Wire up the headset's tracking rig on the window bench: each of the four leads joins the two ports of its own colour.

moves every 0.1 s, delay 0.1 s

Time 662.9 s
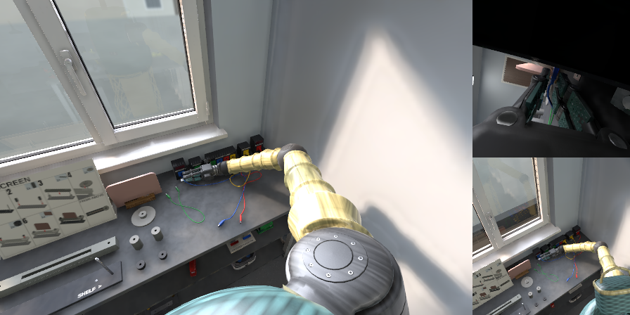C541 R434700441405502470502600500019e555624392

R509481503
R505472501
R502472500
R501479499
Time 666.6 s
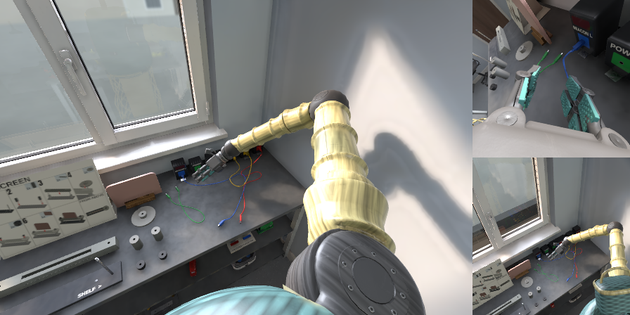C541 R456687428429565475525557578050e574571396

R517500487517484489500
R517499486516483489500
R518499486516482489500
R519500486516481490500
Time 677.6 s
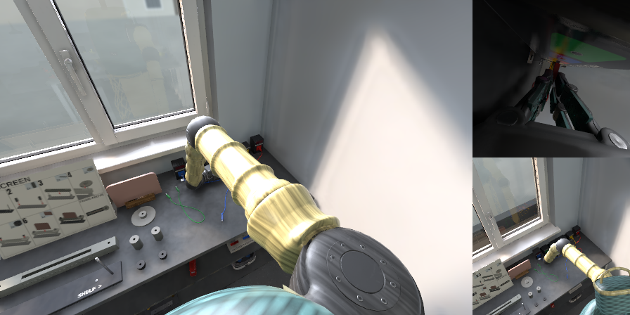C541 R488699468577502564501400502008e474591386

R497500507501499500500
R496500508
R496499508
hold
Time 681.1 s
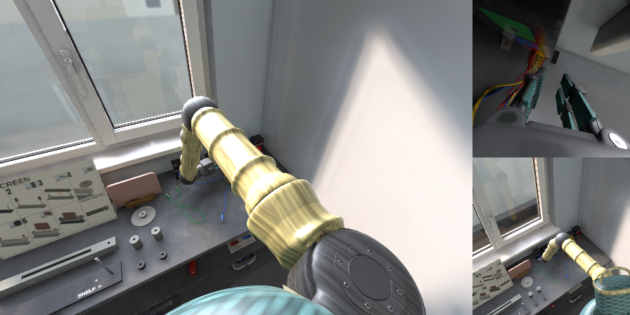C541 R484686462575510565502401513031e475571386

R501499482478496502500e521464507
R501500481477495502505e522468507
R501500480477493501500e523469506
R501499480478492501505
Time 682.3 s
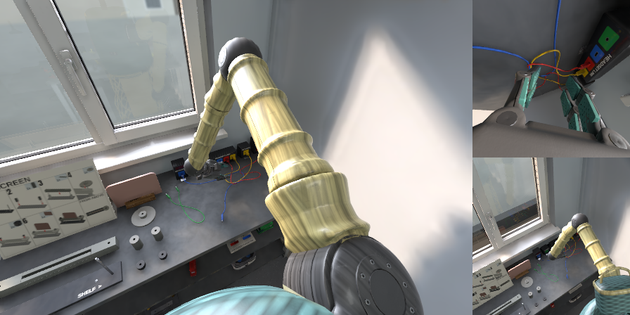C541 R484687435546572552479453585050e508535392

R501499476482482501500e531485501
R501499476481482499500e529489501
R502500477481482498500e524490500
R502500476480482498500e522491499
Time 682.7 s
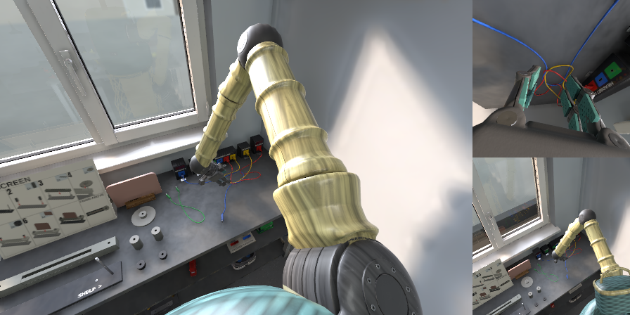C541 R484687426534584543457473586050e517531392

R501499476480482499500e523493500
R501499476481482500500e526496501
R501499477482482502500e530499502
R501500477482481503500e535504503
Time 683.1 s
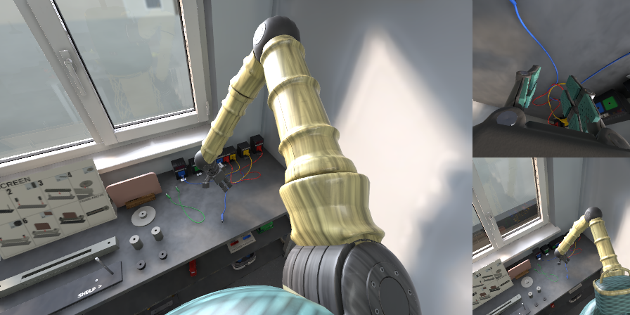C541 R485687415524594523431500573050e530527392

R501499478483481504500e538507503
R501499478483482505500e540511503
R501499478483482506500e542515503
R501499479484481507500e544519503
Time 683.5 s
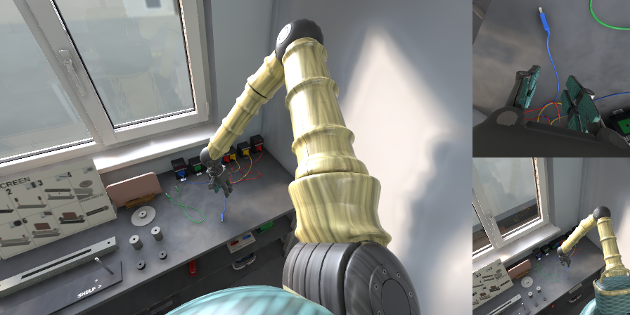C541 R485686405514599503413510549050e547531393

R501499479485482509500
R501500479485483510500
R500501480486483510500
R500504483488485509500
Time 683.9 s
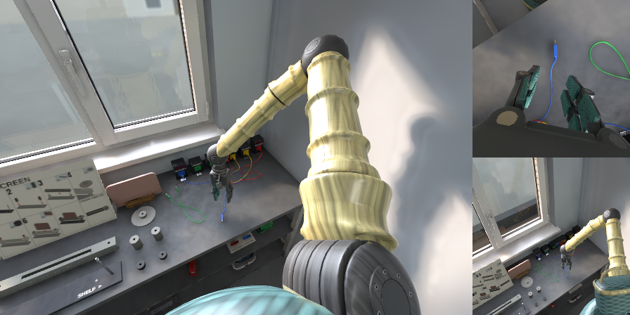C541 R485686396502599483402506521050e565542394

R500513489493491506500
R500518495497497503500
R500513499
hold
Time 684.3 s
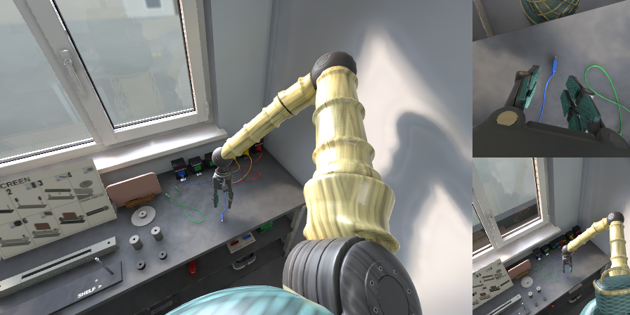C541 R485691392497597475400500509050e568548395

hold
hold
R498509497500500500484e494507503
R497519494500499499474e489510505
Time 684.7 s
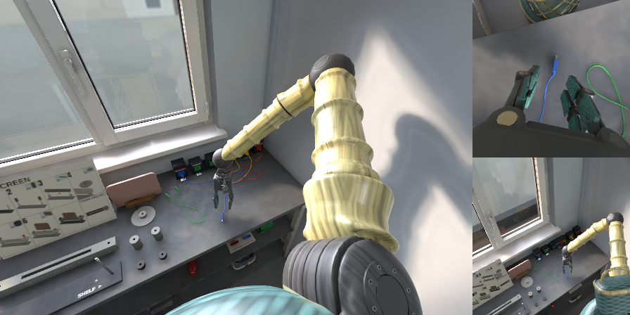C541 R486692392497597474400500510050e568548395

R498522494e484511506
R498520495500500500497
R499518495
R500516495
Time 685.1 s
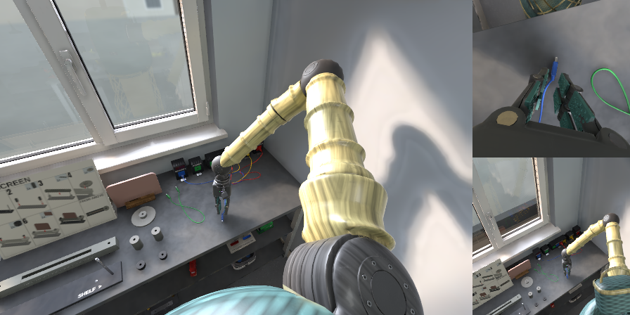C541 R485701390498597474400501509021e562553397

R499509498
hold
hold
R501502500500499500500
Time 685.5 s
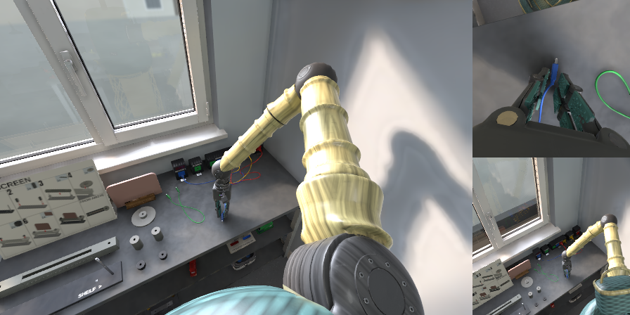C541 R484705389498597475400500509021e559555399

R501501501500498500490
R500501501500499500490
R500501500499500500479
hold
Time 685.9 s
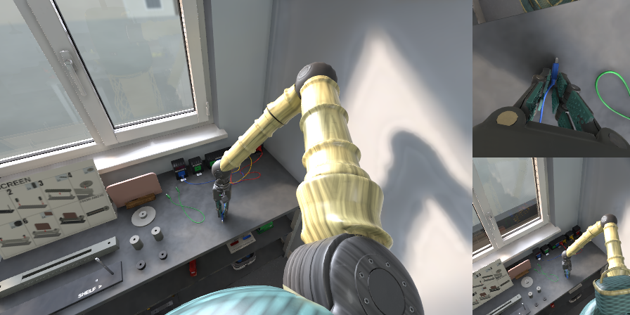C541 R484705389498597475400500507011e559555398

hold
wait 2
R500500500
hold
hold
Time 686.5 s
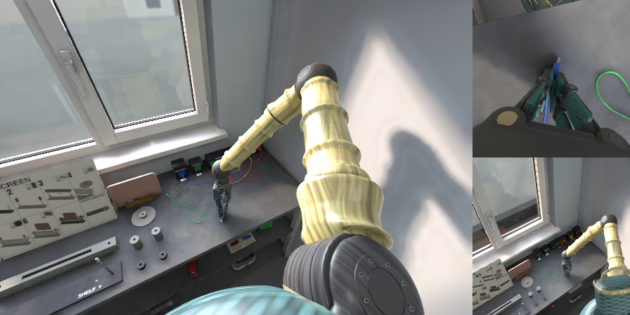C541 R485705389498597474400500508008e560555398

R500489501501501499500
R501478503503503497500
R500478509506509493500e489474496
R501484514510515488500e472473498
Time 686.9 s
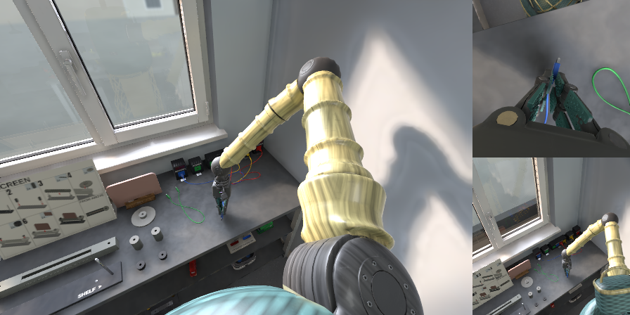C541 R485698391501598479401504514008e558548397

R500487518512518486500e460468497
R500487519513519487500e454466495
R501487518514519488500e454471494
R501486518515519489500
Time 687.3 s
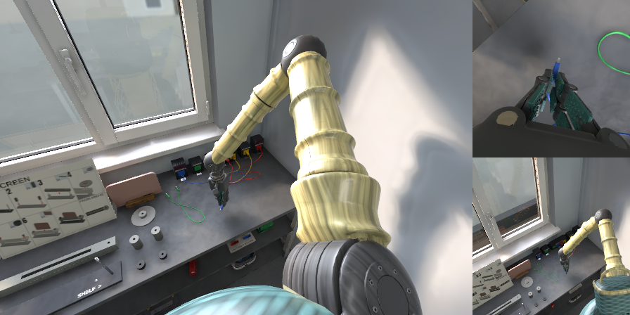C541 R486693399516599494411517543008e542535395

R501487519516518489500
R500488519516518490500
R500489519517518491500e455484489
R501490520518518492500e456488489
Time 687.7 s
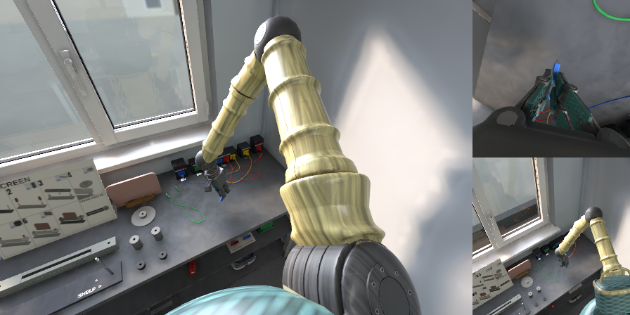C541 R486688407529595509427516567008e527528392

R500491521519518493500e456492489
R499492521519517494500e456496489
R498494521520516494500e456500489
R498496521521516495500
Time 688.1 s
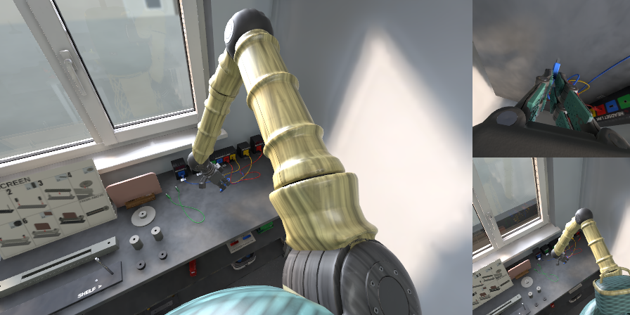C541 R486685416542587525449500586008e508524387

R498498522521515496500
R498499522521515497500
R497501521522514498500
R497503521523513498500e462521491
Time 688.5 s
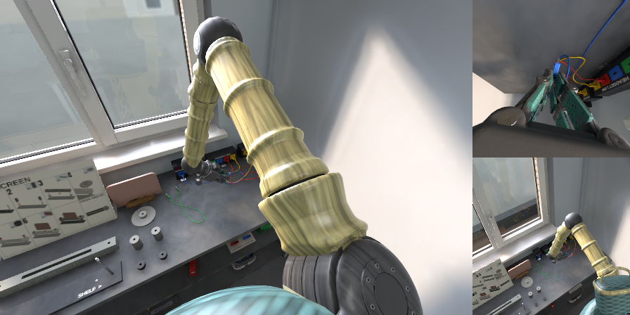C541 R485684427556572541472470591008e486529382

R497504521523512499500e466526493
R496505521524511500500e467526492
R496506520524510500500e467530492
R496507519524510500500e469532492
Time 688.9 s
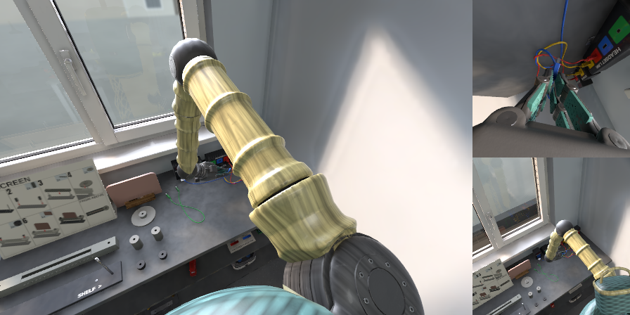C541 R484686437565555553487440579008e471540378

R496507520525509501500e472534492
R496507520525507502500e474535492
R497507520525506502500e477536492
R496506519526505502500e478538491
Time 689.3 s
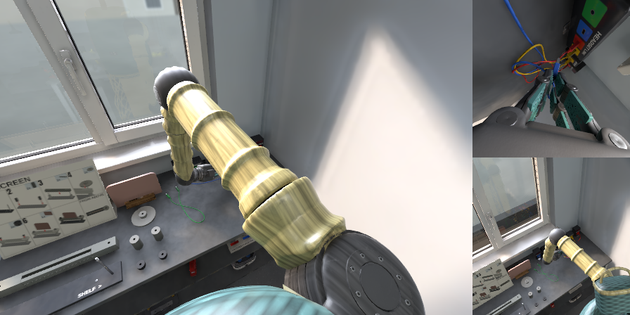C541 R482689445571537560496417556008e463552376

R497506519526504503500e481540492
R496507520525503503500e485541493
R497507519524502503500e489543495
R497509517523501503500
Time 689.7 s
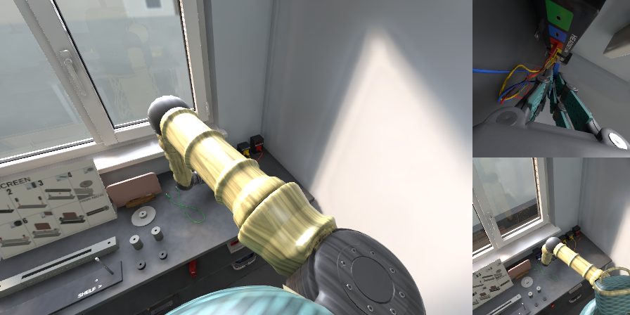C541 R481691454574516566503402521008e455569373

R498514511515501502500
R499519504506500500500
R500513500
hold
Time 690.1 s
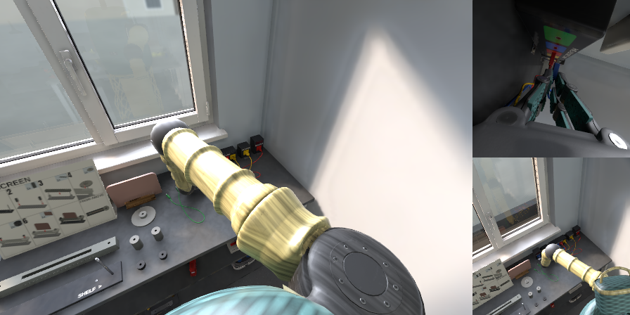C541 R480698458574504567504400502008e453586371

R500499500500500501500
hold
R500500501500500500500
R498503505500500497500
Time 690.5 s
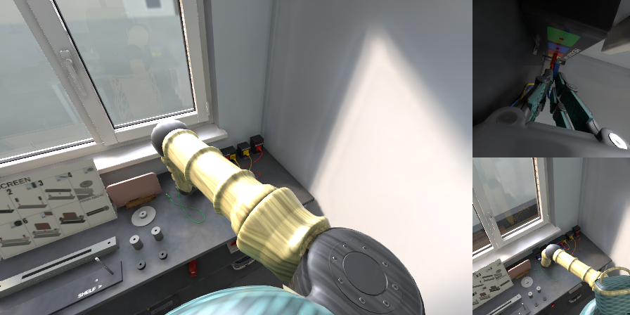C541 R480698458574505567505400502008e453586371

R497505510499500496500e504515502
R497503508499500497500e504512503
R498500504e502503501
R499499502
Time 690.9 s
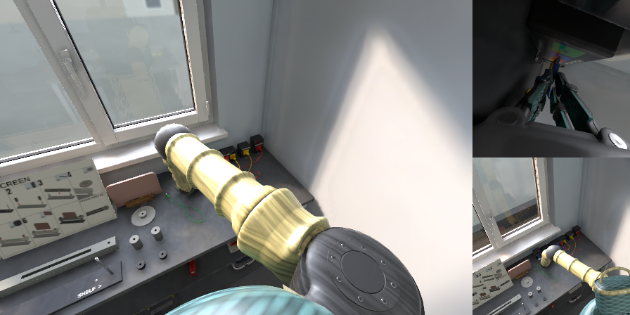C541 R479699461575502567501400503008e454590371

R499499502
R498500504
R498500504
R499500503
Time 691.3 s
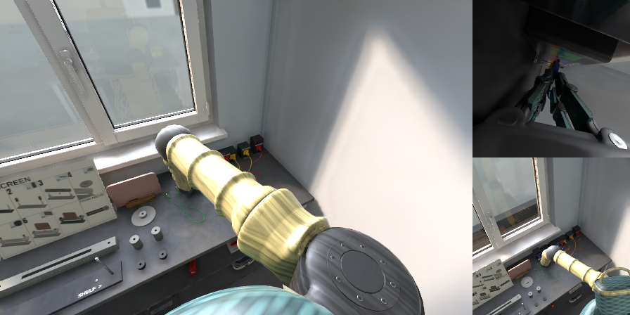C541 R478699462575502566501400502008e454591372

R499500503500499500500
hold
hold
R499500504
R499500505
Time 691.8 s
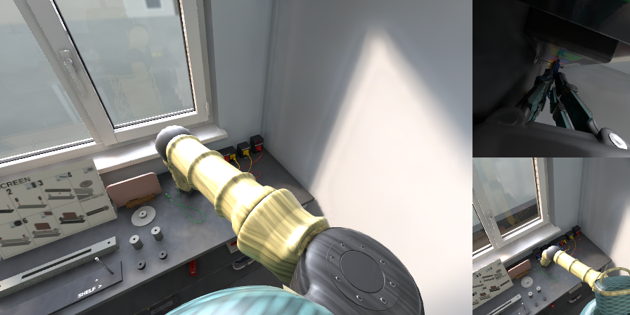C541 R478699462575502566501400502008e454592372

R499499505
hold
hold
R498500506
R497500509501499501500
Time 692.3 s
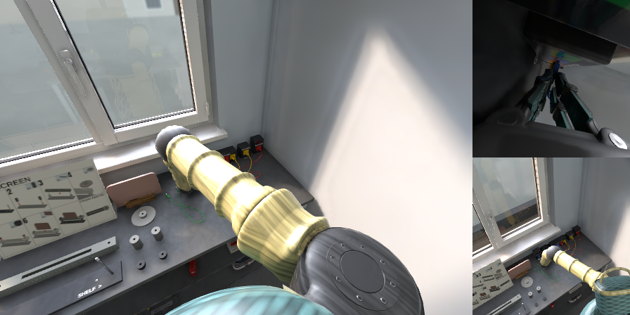C541 R478699463575502566501400502008e454592372

R496500511
R496500511
R497500509
hold
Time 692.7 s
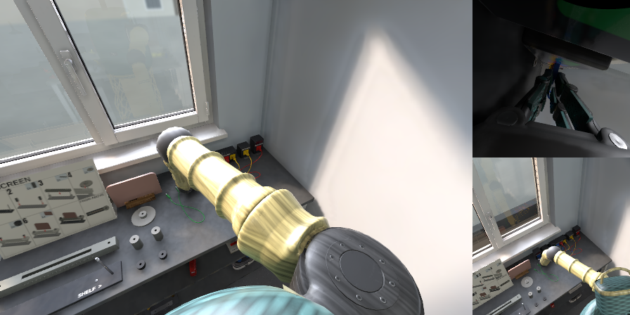C541 R477699464575502566501400501008e455593372

hold
R499500505
R501500502
R501500500
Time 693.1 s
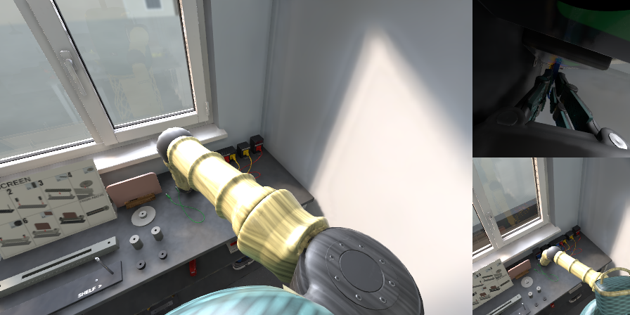C541 R478699464575502566501400501008e454593372

R501500499
hold
hold
R500500500500500500510
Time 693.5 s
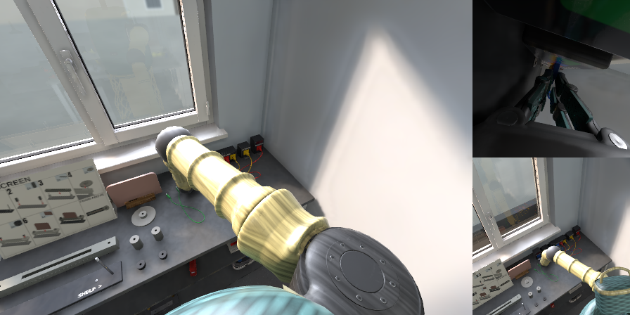C541 R478699464574502567502400501008e454592371

hold
R498499498
R495499496500500500503
R492496493
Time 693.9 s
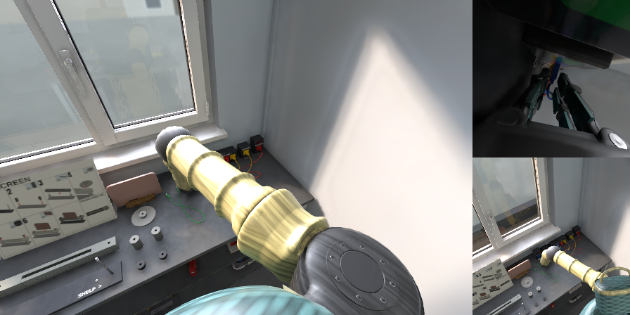C541 R478699463574502567502400501018e454592371

R490491491500500500503e496492499
R492481493
R497473497
R499473499
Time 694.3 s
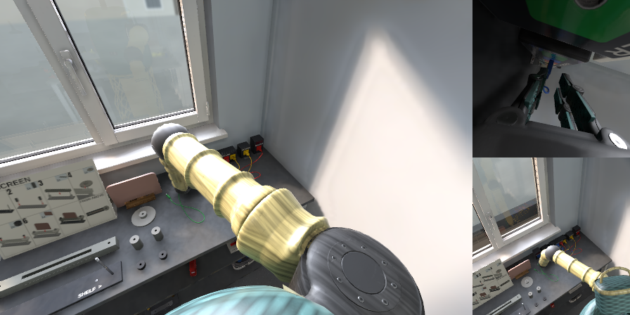C541 R474696460574502567502400502024e452587370

R500478499
R500488500
hold
hold
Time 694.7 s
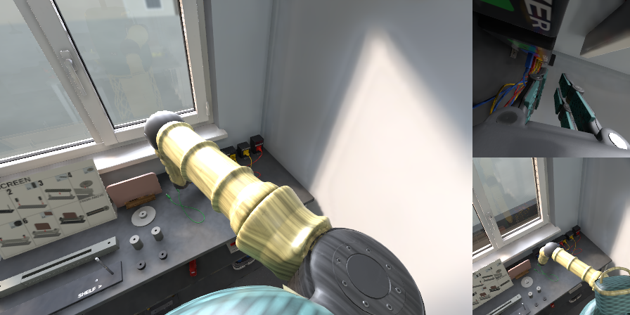C541 R474686460574503567502400502024e451578370

hold
hold
R496499496498499503503
R491500492495499507508e502480504
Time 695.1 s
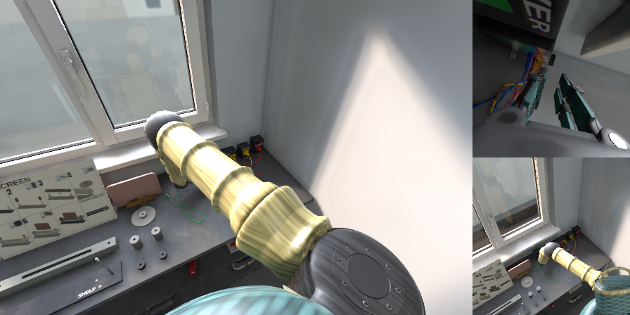C541 R474687460574503567502400502024e451577370

R487499489493498511500e506470504
R484500487491498513506
R482500485490498515500
R481500484490497515506
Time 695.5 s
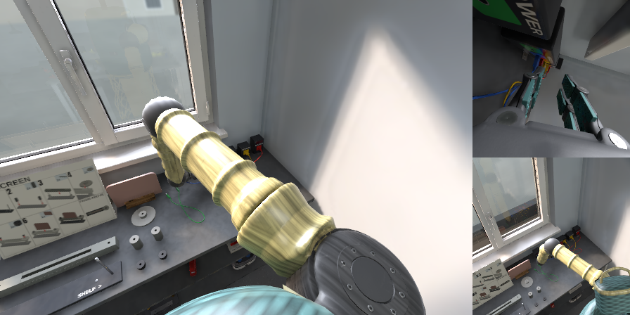C541 R468687455570523568519403514038e453563371

R481500484490497516500
R481501484490498516505e518467507
R480500484489497516500e521469509
R480501483490497516500e520471507
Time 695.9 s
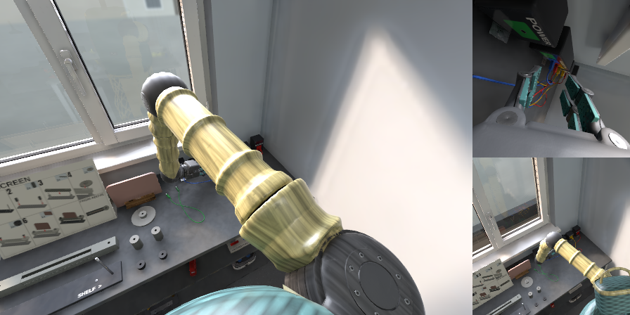C541 R459687448558548565540413529050e460548373

R480500483490497516500e521473507
R479500482490496516500e521476507
R478499482491496516500e523478508
R477500481490497515500
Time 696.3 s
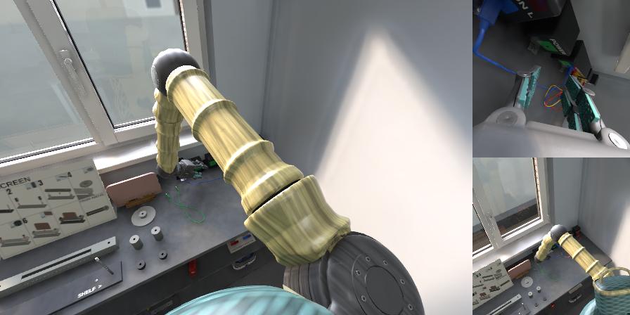C541 R450687440540569560557430543050e468538376

R474501479487498513500
R471501475485500511500e525493512
R470500474484500509500e526499514
R471500475483500508500e528503516
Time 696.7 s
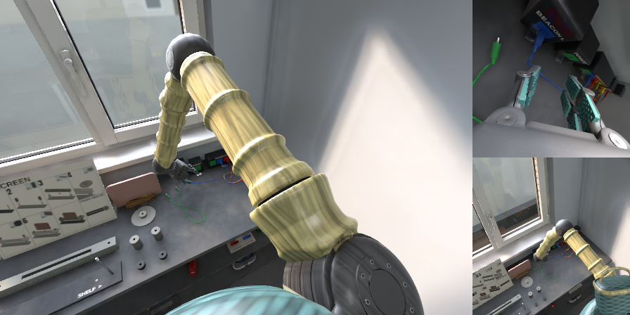C541 R438688430525585545567451555050e478534380

R473500476483500509500e530508518
R474501478483500509500e531512519
R475501478483500509500e530517519
R476501478483500509500e529520518
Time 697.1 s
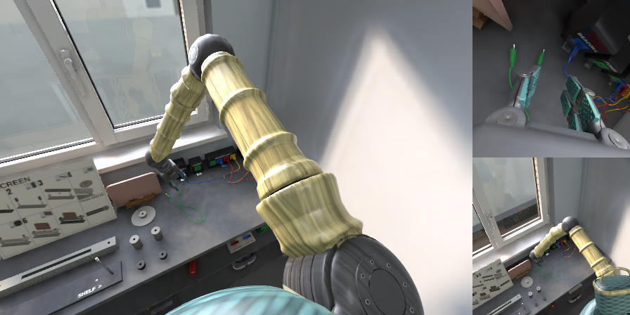C541 R427687421515595526571472564050e487536385

R477502480484500509500e528523517
R480505483486500508500
R488513490491500506500
R496520496
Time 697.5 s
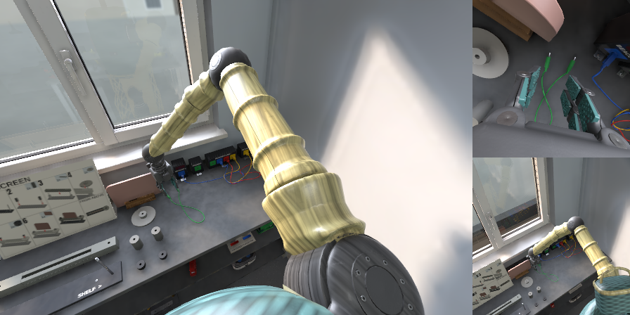C541 R417688412502600504573496568050e497545392

R500515499
hold
hold
R501500499
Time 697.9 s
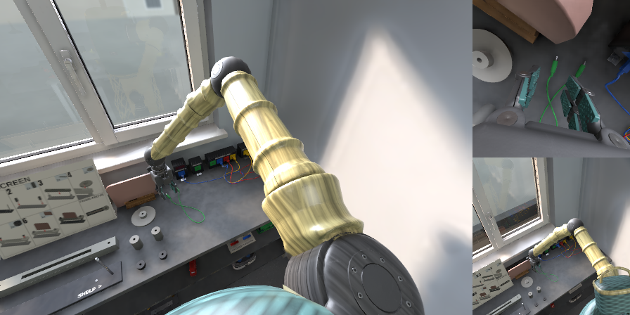C541 R416694411500600500573500568050e497550393

hold
hold
R499508501499497500485
R499517502499495500476
